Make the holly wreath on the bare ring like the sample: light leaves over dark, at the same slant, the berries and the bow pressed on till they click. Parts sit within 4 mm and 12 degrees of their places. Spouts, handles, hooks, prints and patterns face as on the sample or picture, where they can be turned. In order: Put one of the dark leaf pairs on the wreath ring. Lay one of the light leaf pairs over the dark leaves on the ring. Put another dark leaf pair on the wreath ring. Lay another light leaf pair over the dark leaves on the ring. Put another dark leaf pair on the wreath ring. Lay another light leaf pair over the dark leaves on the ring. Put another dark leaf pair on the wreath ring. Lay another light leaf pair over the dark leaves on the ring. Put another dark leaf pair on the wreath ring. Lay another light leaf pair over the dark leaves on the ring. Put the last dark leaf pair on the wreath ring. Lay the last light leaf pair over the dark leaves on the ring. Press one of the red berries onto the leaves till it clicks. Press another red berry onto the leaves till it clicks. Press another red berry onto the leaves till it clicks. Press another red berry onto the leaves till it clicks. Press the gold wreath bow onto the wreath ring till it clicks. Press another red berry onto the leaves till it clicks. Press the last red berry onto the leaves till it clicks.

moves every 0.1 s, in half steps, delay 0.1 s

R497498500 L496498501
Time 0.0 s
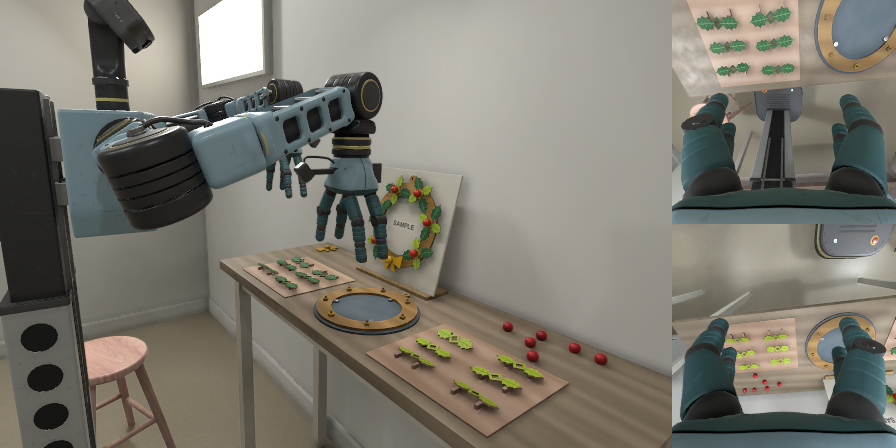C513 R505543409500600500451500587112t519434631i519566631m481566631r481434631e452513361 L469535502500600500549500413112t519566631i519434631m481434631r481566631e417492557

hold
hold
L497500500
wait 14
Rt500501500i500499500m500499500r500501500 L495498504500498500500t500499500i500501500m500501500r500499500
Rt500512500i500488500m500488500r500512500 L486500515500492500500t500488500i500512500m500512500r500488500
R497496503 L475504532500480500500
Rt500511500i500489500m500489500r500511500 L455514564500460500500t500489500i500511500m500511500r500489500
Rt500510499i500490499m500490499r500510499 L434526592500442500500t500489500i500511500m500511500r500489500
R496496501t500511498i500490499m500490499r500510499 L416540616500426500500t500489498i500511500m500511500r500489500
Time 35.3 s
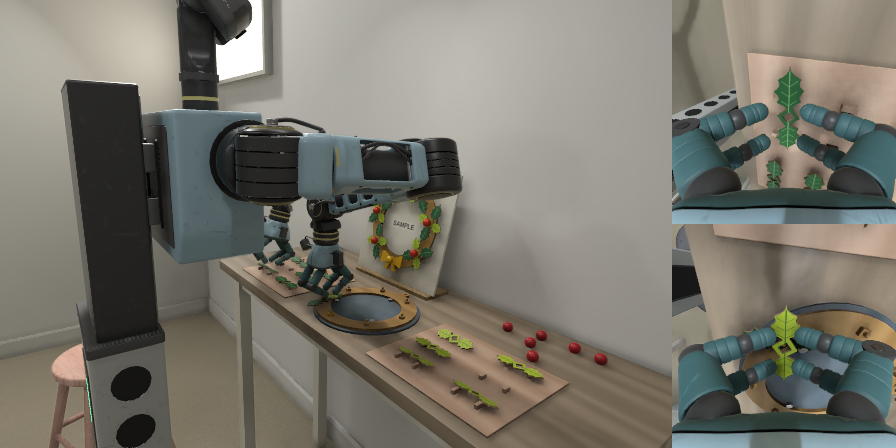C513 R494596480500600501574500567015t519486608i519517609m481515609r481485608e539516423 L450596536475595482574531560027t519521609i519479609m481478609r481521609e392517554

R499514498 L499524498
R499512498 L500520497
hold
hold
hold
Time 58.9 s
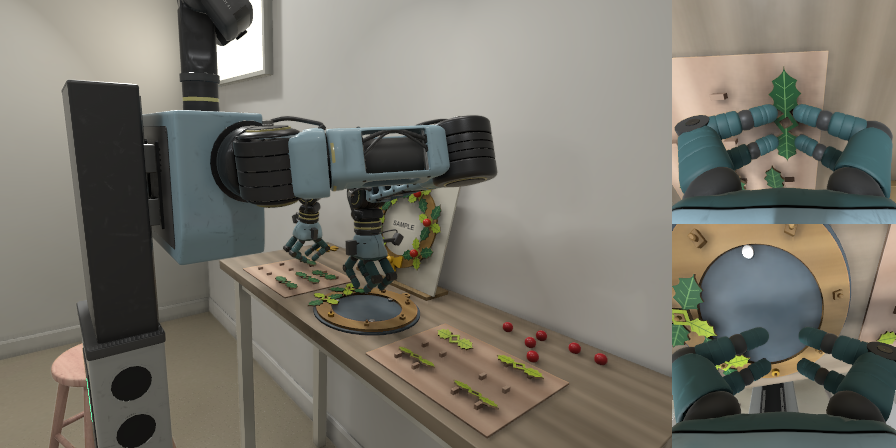C513 R519587467505600492548491413025t519479609i519521609m481521609r481479609e545507405 L477598553492599513584500554013t519515607i519487607m481487609r481519609e411513556

hold
hold
hold
hold
L499500498
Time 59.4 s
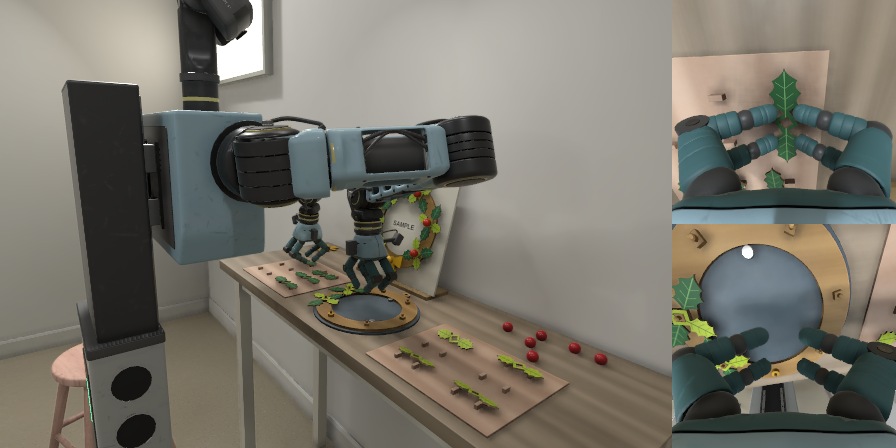C513 R519587467505600492548491413025t519479609i519521609m481521609r481479609e545507405 L477598553492599512584500554013t519515607i519487607m481487609r481519609e411513556

hold
hold
hold
hold
hold
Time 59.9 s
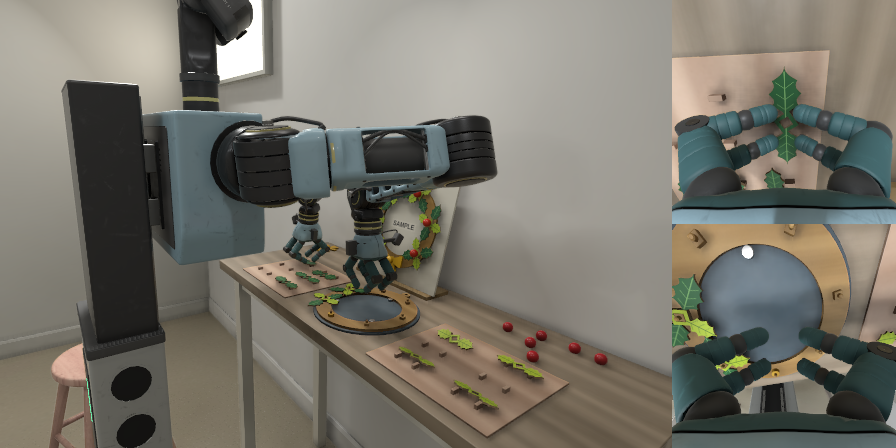C513 R519587467505600492548491413025t519479609i519521609m481521609r481479609e545507405 L477598553492599512584500554013t519515607i519487607m481487609r481519609e411513556

hold
hold
hold
hold
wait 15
R504498486500510500500
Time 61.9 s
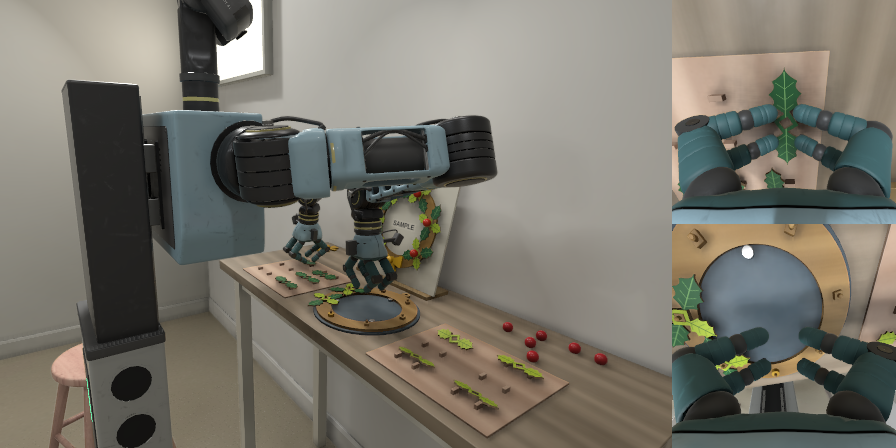C513 R519587467505600492548491413025t519479609i519521609m481521609r481479609e545507405 L477598553492599512584500554013t519515607i519487607m481487609r481519609e411513556

R509498471499524498500 L499498498t500502500i500497501m500500498r500498498
R519498446496546498500 L499496498t500505501i500494502m500495499r500501499
R528498423493566498500 L499494498t500506502i500492502m500492500r500503500
R537500399490586498500 L500490497m500492501
R540500385489600499500 L500488497499500498500i500496501
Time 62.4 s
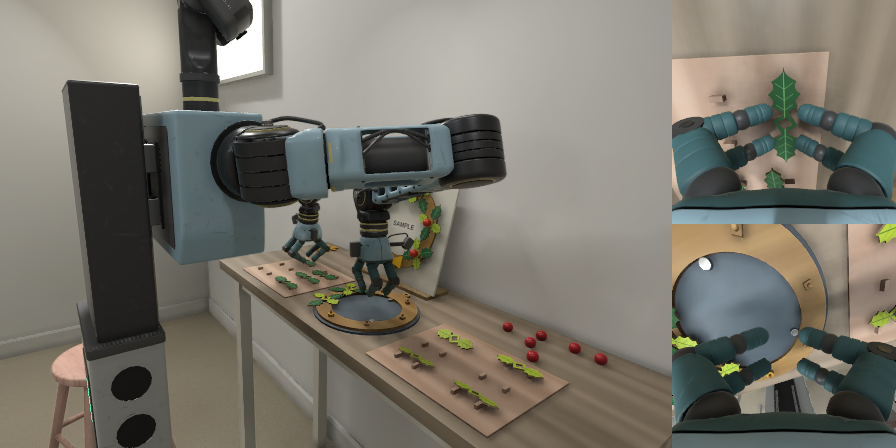C513 R522587458503599489524489404025t519479609i519521609m481521609r481479609e546507398 L477598553492599512584500554023t519520609i519481608m481482609r481520608e411513556

R544500377489606502500 L500482497489496494500t500501500
R545500375487608503500e484506373 L502480499480492486500m500499500
R544502377487608506500e475506374 L501482502478490484500
R542504384488604508500 L501486502484494488500
R535518397490590506500 L500492500491496492500
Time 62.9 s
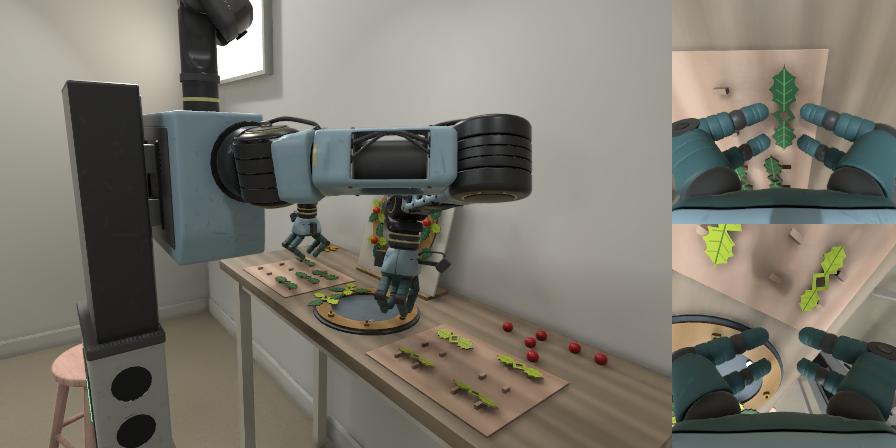C513 R531587434490598484454481413025t519479609i519521609m481521609r481479609e544508374 L477595553498600503582500557027t519522609i519479609m481478609r481521609e407513556

R531534414492574507500
R521540439494550502500
R512536463496530501500 L500500500500500500500
R505526482497514500500
R502516493
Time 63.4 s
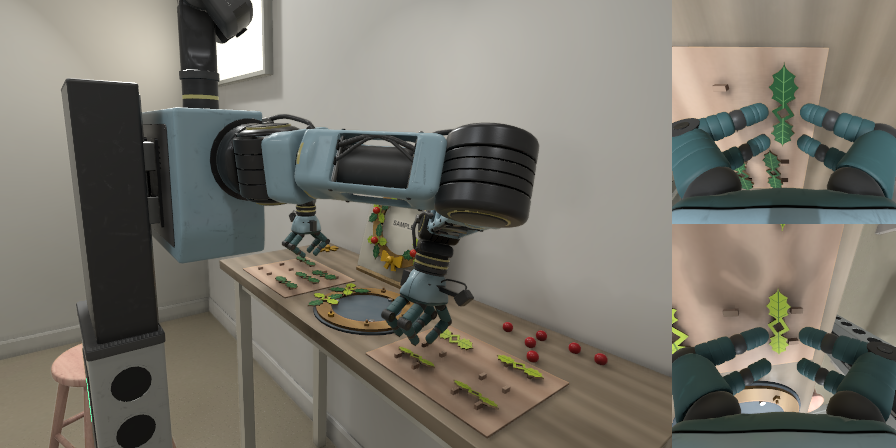C513 R535593420480597486423476440025t519479609i519521609m481521609r481479609e538511357 L477594553500600500582500558027t519522609i519479609m481478609r481522609e405513556

R499508498
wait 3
R499500498
hold
hold
R497500500
hold
hold
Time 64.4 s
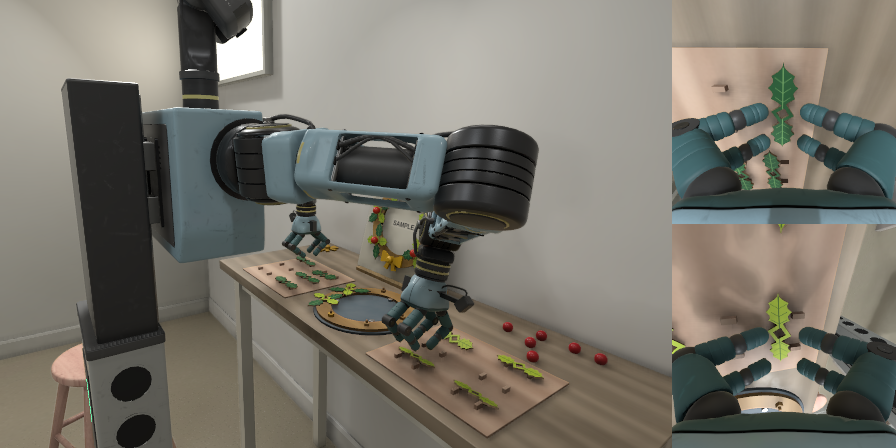C513 R536595420480597486422476442025t519479609i519521609m481521609r481479609e538512357 L477595553500600500582500558027t519522609i519479609m481478609r481522609e406513556

hold
L496504498500502500500
L496510498
L496518498
L496524498
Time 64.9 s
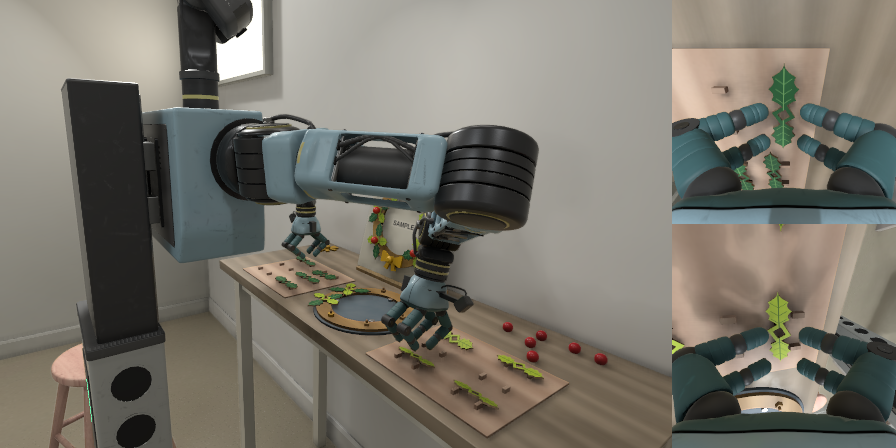C513 R535595420480597486422476442025t519479609i519521609m481521609r481479609e538512357 L477595553500600500582500557027t519522609i519479609m481478609r481522609e406513556

L496524498
L497520500
L499512498
hold
hold
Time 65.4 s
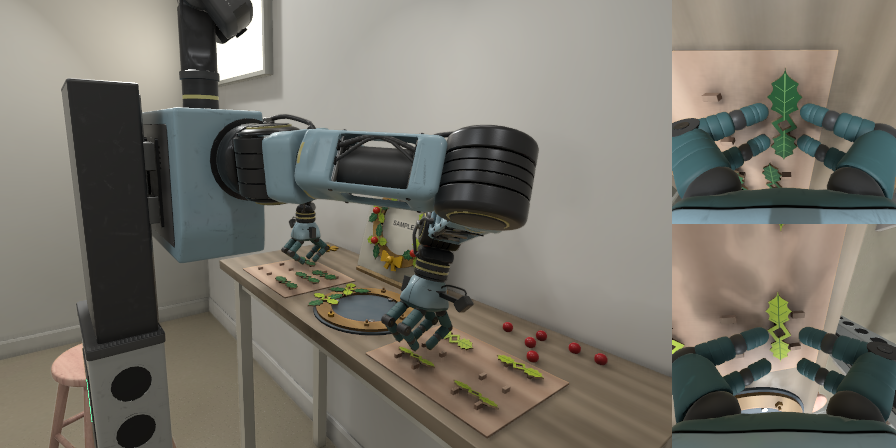C513 R535595420480597486422476442025t519479609i519521609m481521609r481479609e538512357 L477600553500600500582500557027t519522609i519479609m481478609r481522609e407514556

hold
Lt500495500i500505500m500505500r500495500
L497500500
L497502500t500495500m500505500
L497504500t500495500i500505500m500505500r500495500
Lt500499499i500502499m500502499r500499499
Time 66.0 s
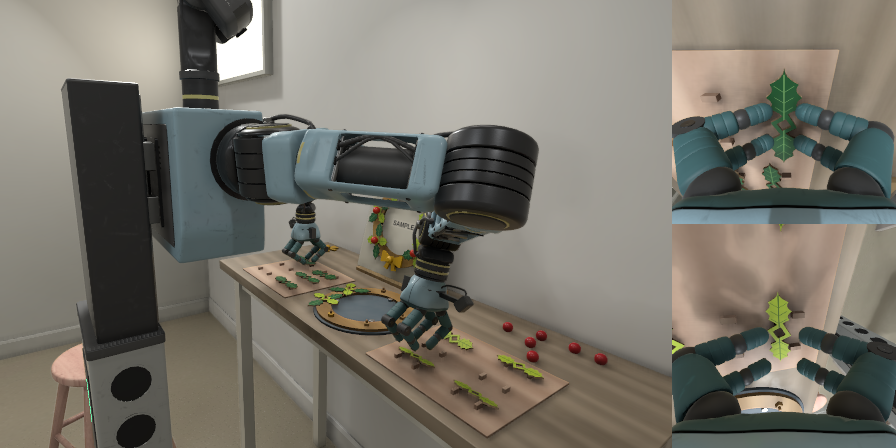C513 R535595420480597486422476442025t519479609i519521609m481521609r481479609e538512357 L477600553500600500582500557019t519517609i519482609m481482609r481518609e407514556

L499500498t500498498i500504497m500504497r500496497
L499496498
L499490498t500497499i500504498m500504498r500496498
L502474496
L506458489500502500500
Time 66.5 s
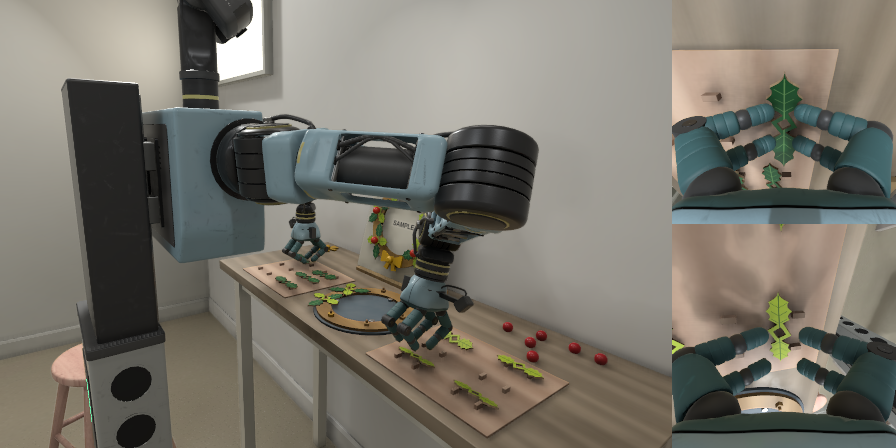C513 R535595420480597486423476442025t519479609i519521609m481521609r481479609e538512357 L477599553500600500582500557016t519516608i519484608m481484608r481516608e407514556

L523438472i500504498
L544430451500504500500
L572442421500504500500
L592464398500506500500e607486494
L607484382500506500500e631490486
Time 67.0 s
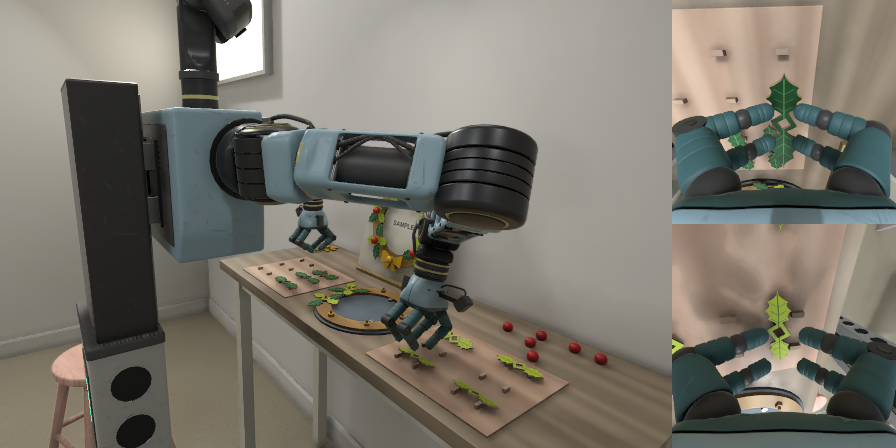C513 R535595420480597486422476442025t519479609i519521609m481521609r481479609e538512357 L485588544500600500583500555016t519516609i519484609m481484609r481516608e410511556

L612494376500506500500e642494474
L614498372499506498500e646500460
L615498370499508498500
L615498367499508498500
L615500370499508498500
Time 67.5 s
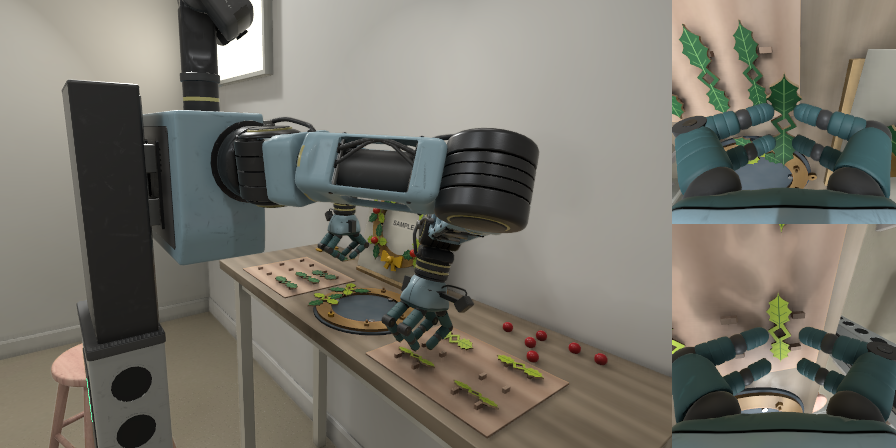C513 R535595420480597486422476442025t519479609i519521609m481521609r481479609e538513357 L507587520499600500586500551016t519516609i519484609m481484609r481516608e438510551

L608502377499506498500
L597506389499506498500
L575518413
L554532437499504496500
L531540465
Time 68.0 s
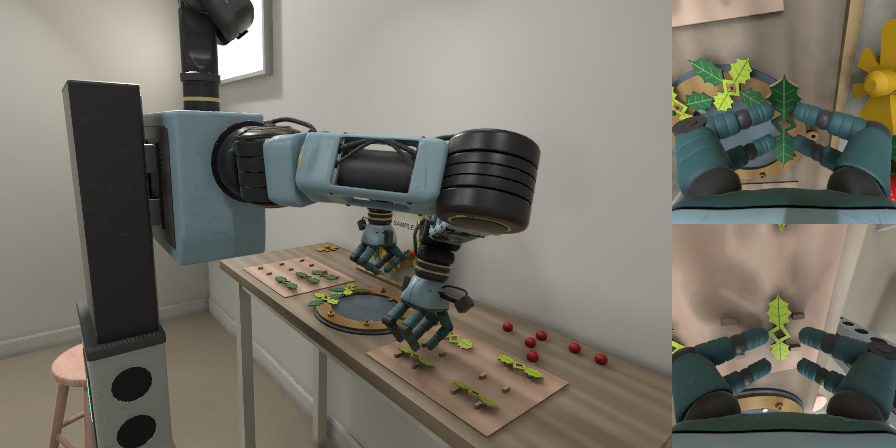C513 R536595420480597486423476442025t519479609i519521609m481521609r481479609e538513357 L527589497498600500588501548016t519516609i519484609m481484609r481516608e461514534

L514538485
L503528497
L498516501
hold
hold
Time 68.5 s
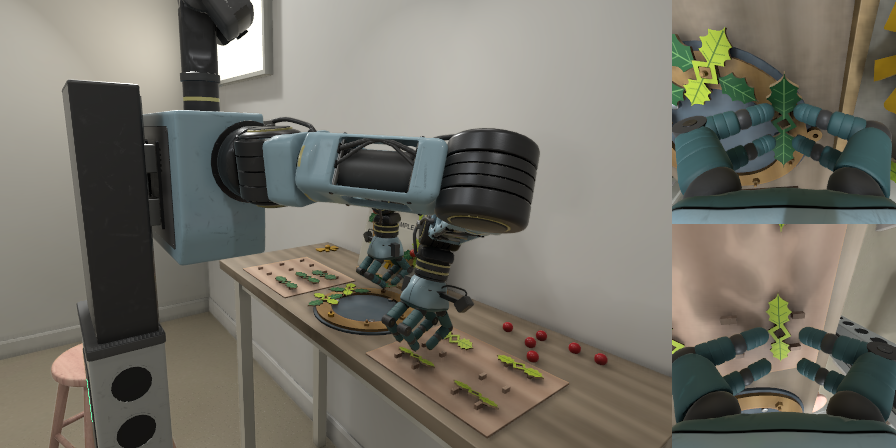C513 R535595420480597486423476442025t519479609i519521609m481521609r481479609e538513357 L530595494500600500588500547016t519516609i519484609m481484609r481516608e465518529

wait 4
L497500503
hold
hold
hold
L496498501
hold
hold
R499504498 L497502500501500502500
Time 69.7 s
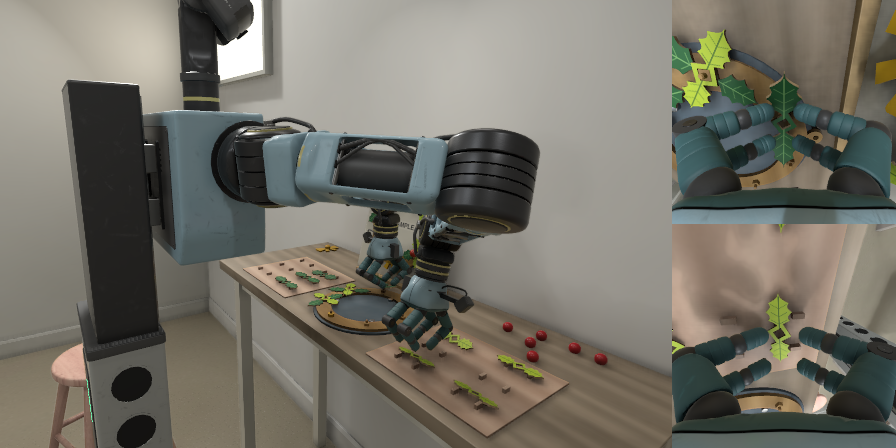C513 R535595420480597486423476442025t519479609i519521609m481521609r481479609e538513357 L530595494500600500588500547016t519516609i519484609m481484609r481516608e465518529

R500510497 L497506500503500503500
R500520497499500498500 L497514500
R500526497 L497520500
R499524498e506502510 L497520500
R499518498e505498509 L497518500
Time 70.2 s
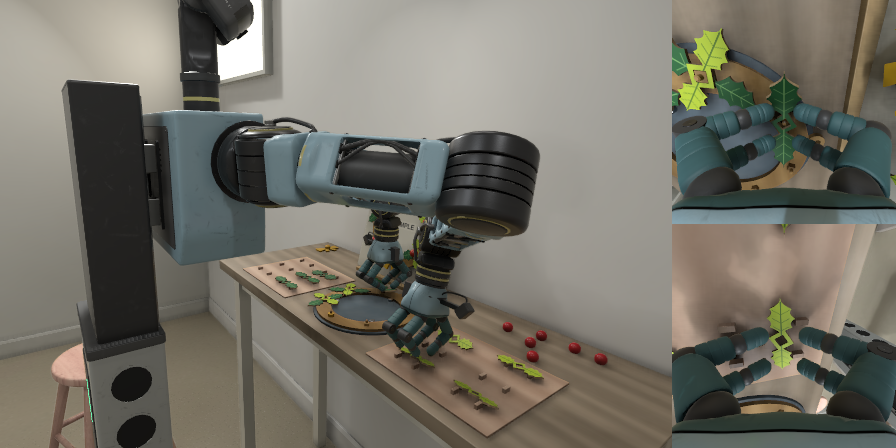C513 R536599419481597486422476442025t519479609i519521609m481521609r481479609e538513358 L530597494499600501588501547016t519516609i519484609m481484609r481516608e466519528

R497510500
hold
hold
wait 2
R497504500t500505500i500495499m500495500r500505500 L498500501t500499499i500502499m500502499r500498499
Lt500501500i500501500m500501500r500501500
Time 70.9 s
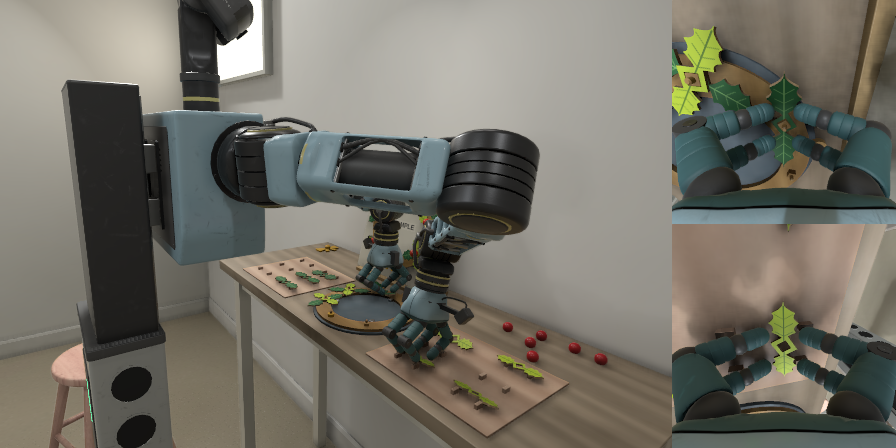C513 R536600419481597486422476442025t519480609i519521609m481521609r481479609e539513359 L530599494499600501588501547016t519516609i519484609m481484609r481516608e466520527

R496506501i500495500 Lt500502500i500498500m500498500r500502500
Rt500505500i500495500m500495500r500505500 L497496500t500504500i500495500m500495500r500505500
Rt500505500r500505500 L496482501t500505500r500504500
Ri500496500m500500501 L493462504m500496500
R500504500t500500499i500499500m500499499r500501499 L482440510500498500500
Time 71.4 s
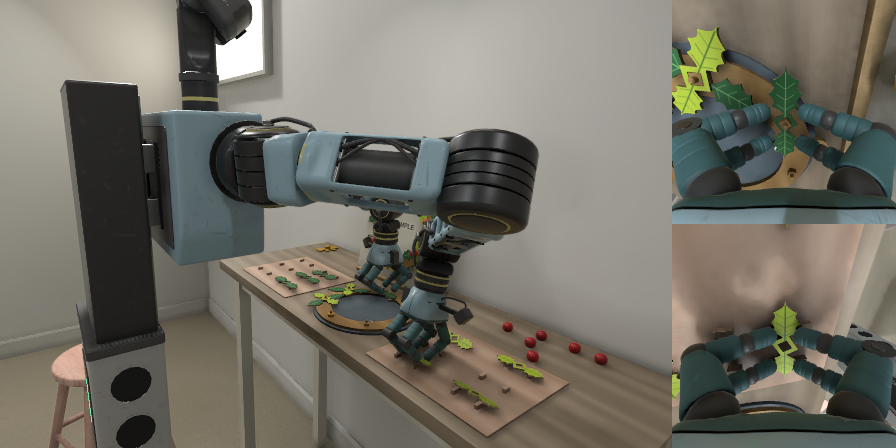C513 R536600419481597486422476442013t519487609i519516609m481517609r481485609e539513359 L530598494499600501588500547024t519520609i519480609m481480609r481520609e466520528

R497502500t500501498i500497498m500496498r500503497 L471428515
R497498500i500496498m500495497 L452442521500494500500
R497494500m500495498r500503498 L439462527500494500500
R497490500t500502499 L428484531498492501500
R497486500 L424494535498492501500
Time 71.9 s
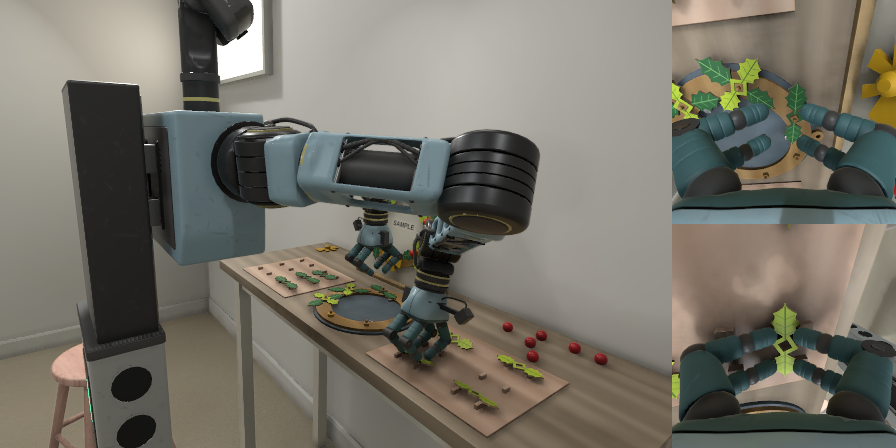C513 R536600419481597486422476442013t519486609i519516608m481517608r481485608e539513359 L522587498500600501587500549027t519522609i519479609m481479609r481521609e460513535

R495474504502502499500e500498500 L421498534498490501500e441484548
R496458511502508499500e499492496 L421498534500490500500
R496440535502522496500e504484510 L421500534500490500500
R493432562503542495500e512478529 L421500534498492501500
R489444600503566492500 L422500536498492501500
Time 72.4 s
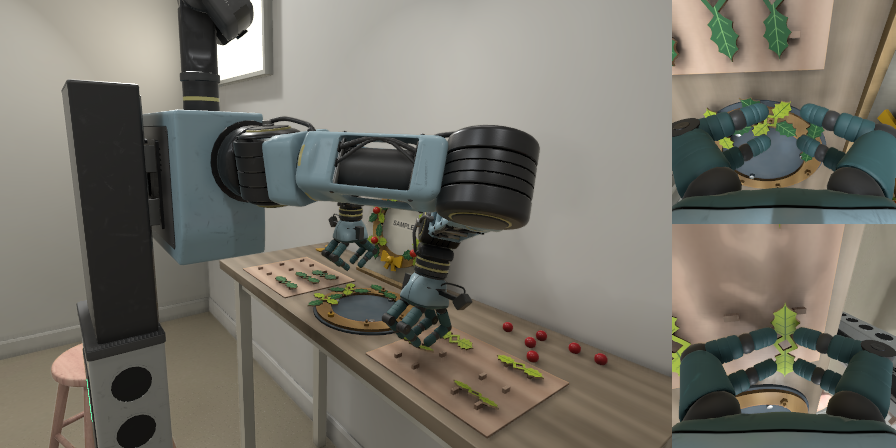C513 R536593422481597488418478447013t519486609i519516608m481517608r481485609e538512358 L507587505500600501584499555027t519522609i519479609m481479609r481521609e448510545

R487466628504584489500 L422500536498492501500
R486484648502598487500 L424500535500492500500
R484494658502604485500 L424500535500490500500
R482498662502608485500 L424502532
R480500663500610484500 L426504530498492501500
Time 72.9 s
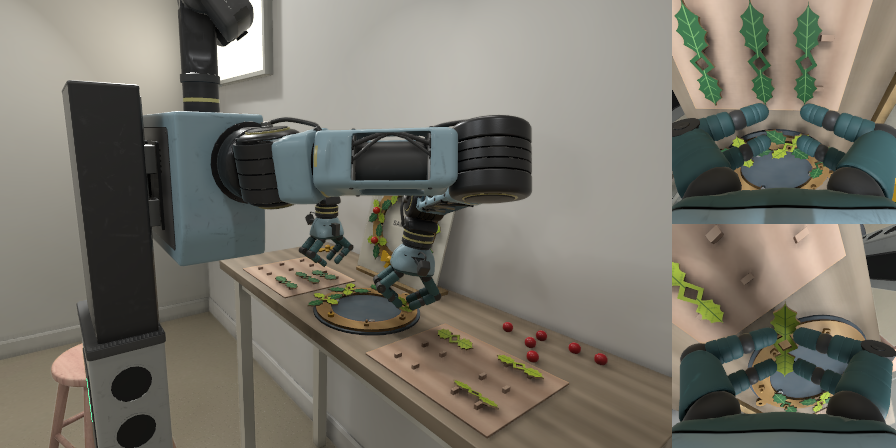C513 R534587449486599499401486503013t519486609i519516608m481517608r481485609e545508374 L492587512501600500580500560027t519522609i519479609m481479609r481521609e433510553

R482500665498610486500 L435516525498492501500
R483500663495608486500e484496668 L447530522
R485500656495602486500 L465536515
R486504642495594488500 L478534508501498502500
R488518611498574491500 L489526502
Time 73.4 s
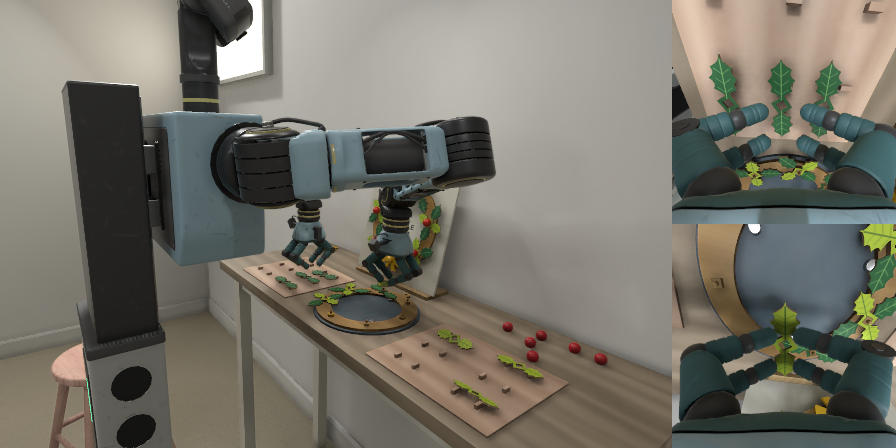C513 R532587481497600501428497570013t519486609i519516608m481517608r481485609e545508406 L482592517500600499578500563027t519522609i519479609m481479609r481521609e421511556

R492532579498554494500 L496516498
R496538544499530496500 L499508496
R499536520 Le504494502
R500528503
R502518499
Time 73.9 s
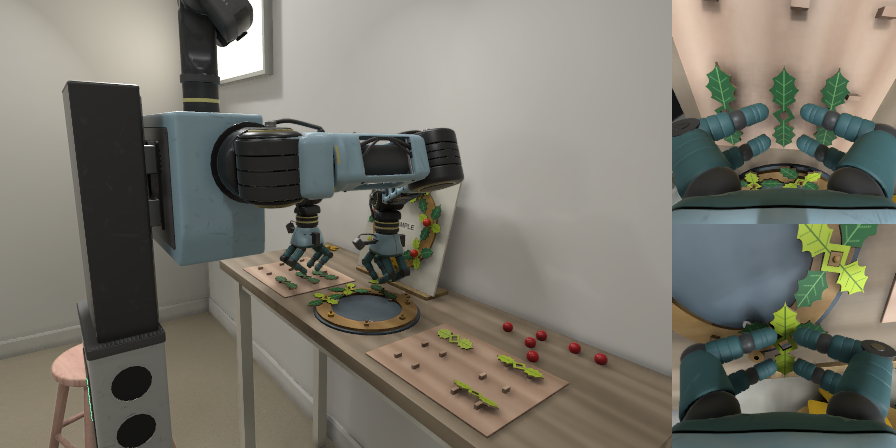C513 R531593495500600499453501588013t519486609i519516608m481517608r481485609e539512423 L481595517500600500577500563027t519522609i519479609m481479609r481521609e420513556

R500510497
hold
hold
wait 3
R499498496 L500498497
L502500496
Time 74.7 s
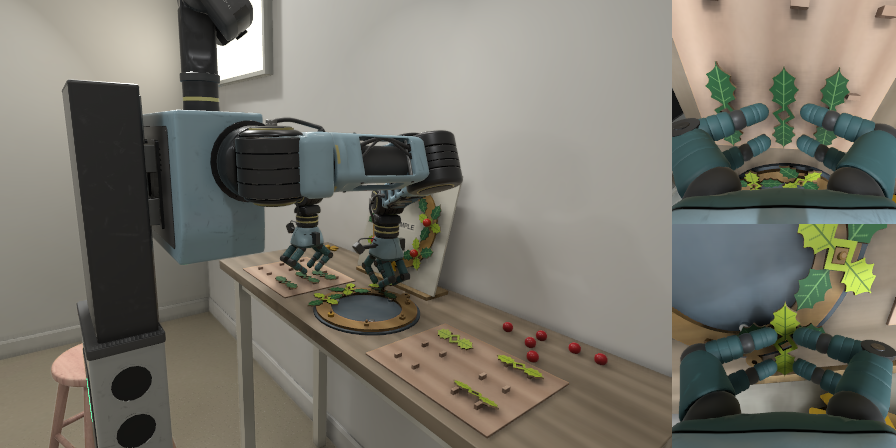C513 R531595495500600500452500588013t519486609i519516608m481517608r481485609e538513424 L481595517500600500577500563027t519522609i519479609m481479609r481521609e421512556

hold
R500498497
hold
L499498498
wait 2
R499502496 L499504498
R499506496499500498500 L499510498
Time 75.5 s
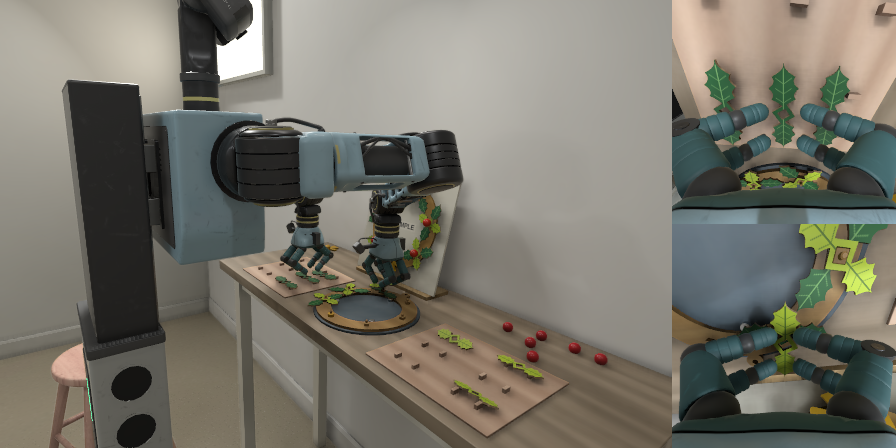C513 R531595495500600500452500588013t519486609i519516608m481517608r481485609e539513423 L481595517500600500577500563027t519522609i519479609m481479609r481521609e421512556

R499512496 L497518500
R500514497 L499524498
R500516497499500498500 L499524498
R500512497 L500518497499498498500
R500508497 L499510498
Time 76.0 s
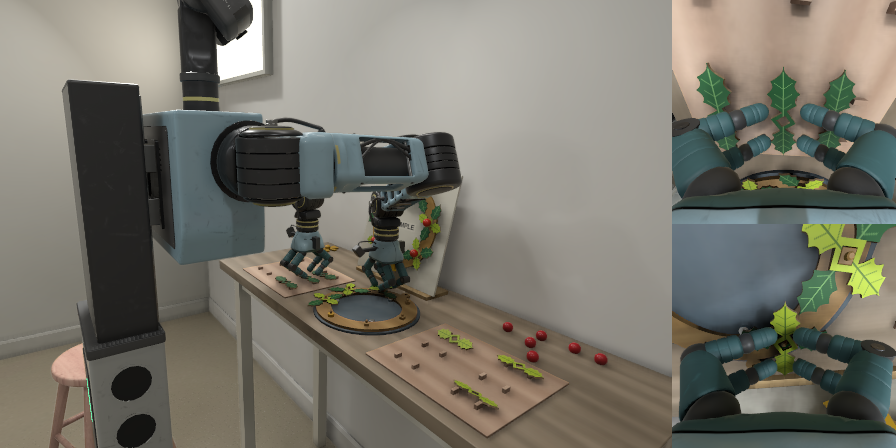C513 R531597494501600499452501588013t519486609i519516608m481517608r481485609e538514424 L481598517500600500577500563027t519522609i519479609m481479609r481521609e422514555

L499504498
hold
hold
hold
R499500498t500501499i500498499m500498499r500502499 L500500497t500495500i500505500m500505500r500495500
Rt500499500i500499500m500499500r500499500 L499502496503500500500
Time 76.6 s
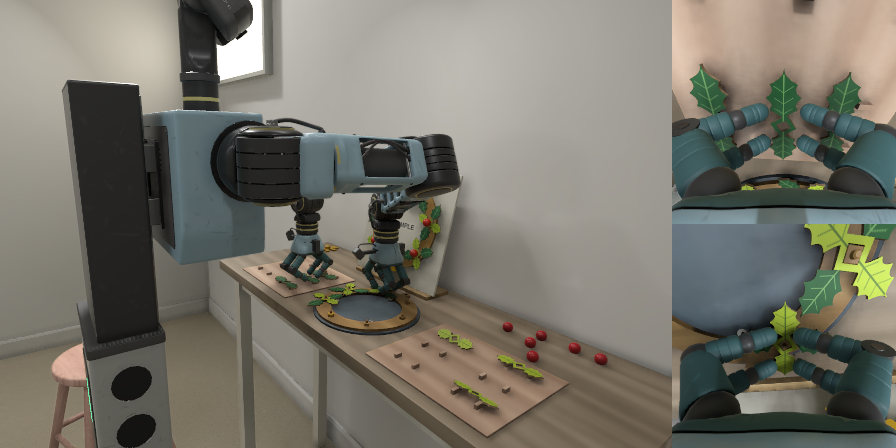C513 R531598494501600499452502588013t519486609i519516608m481517608r481485609e538514424 L481600517500600499577500564027t519522609i519479609m481479609r481521609e422514556

Rt500498500i500502500m500502500r500498500 Lt500495500
R500496497t500495500i500505500m500505500r500495500 L497504497t500501500i500499500m500505500r500495500
R500480494500498500500t500494500r500495500 L499502498t500499499i500502499m500501499r500499499
R502462490500492500500t500495500m500503500 Lt500497498i500504498m500503498r500497498
R509442476497480500500 L499496498i500505498
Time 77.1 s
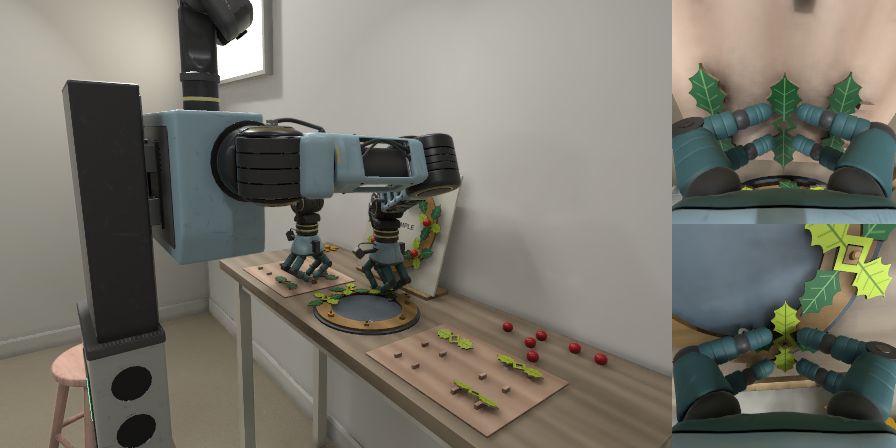C513 R531597494501600498452502588022t519481609i519520608m481520609r481481609e538514424 L481600517500600500577500564020t519518609i519482609m481484609r481516609e422515555

R520434459496466498500 L500488497
R530448437493450495500t500499500 L503474495500502500500
R538468419492436494500 L512458489500506500500t500499500i500502499
R543486404492424491500i500500501 L536438474500518500500m500502499r500499499
R547496398491418489500 L562430456500534500500
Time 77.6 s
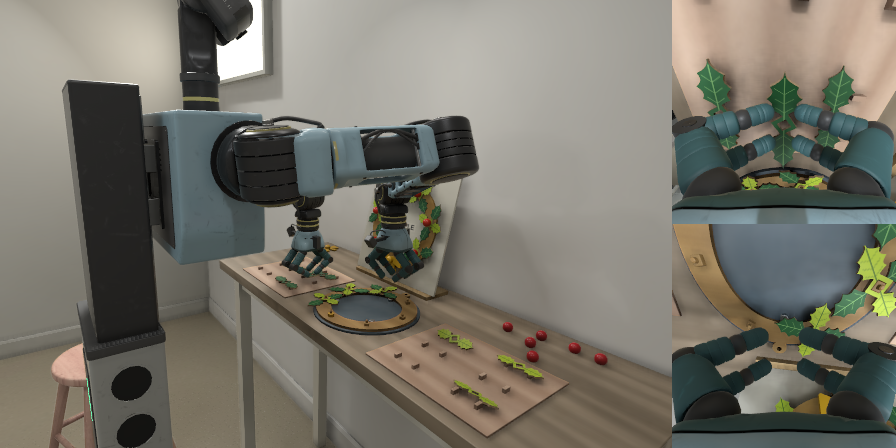C513 R536587484505600496429506570026t519479609i519521608m481521609r481479609e542507416 L482596516500600500578500563017t519517608i519484608m481484608r481516608e422513555

R548500394492416488500 L599442434500552500500e608474469
R548502394492416488500e516484403 L628464415500566500500e644486449
R548500394494416487500e511482397 L650484401500576500500e660500424
R548498394497416487500e505484390 L659494393500580500500r500498499e658512404
R547500395498416486500e497490381 L662498390499582498500r500497499
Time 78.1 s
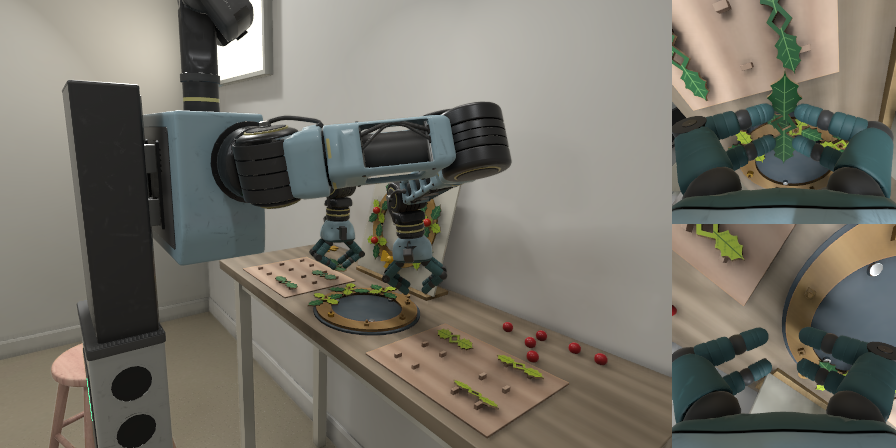C513 R546587463515599498403516518026t519479609i519521609m481521609r481479609e546504396 L504587502499600501596501528017t519517608i519484608m481484608r481516608e443509548

R544500395499416487500e487500370 L659500390499582498500t500498499i500503499
R542500399501418486500e477520361 L652500397499578496500
R541504404502422487500e467530362 L637506407499572496500m500503498r500497498
R537518415502432490500e463542378 L608518427499558496500i500503498
R530530431502444490500e464540404 L576532447499542496500
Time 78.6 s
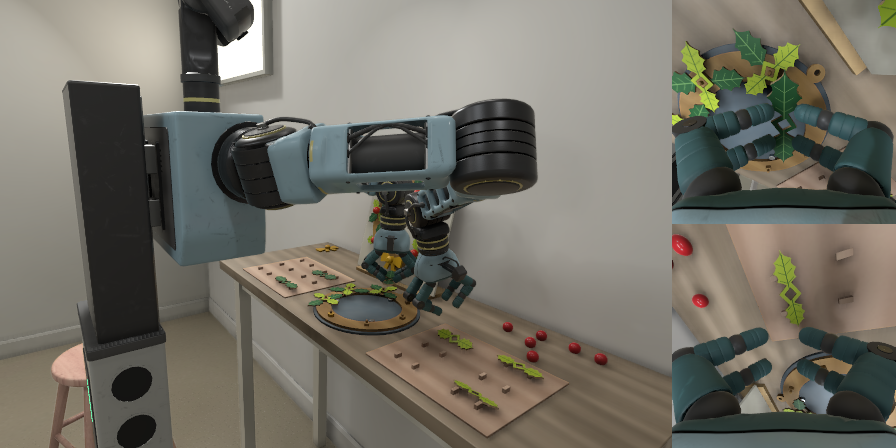C513 R555588443522597510410525464026t519479609i519521609m481521609r481479609e543505369 L535588481498600500597502474017t519516608i519484609m481484609r481516608e470515523

R520536453502460493500e474534443 L542540472
R510532472500476494500 L519538491502510496500
R505524488 L504528502
R499516496 L500518503
R499508498 L498510501
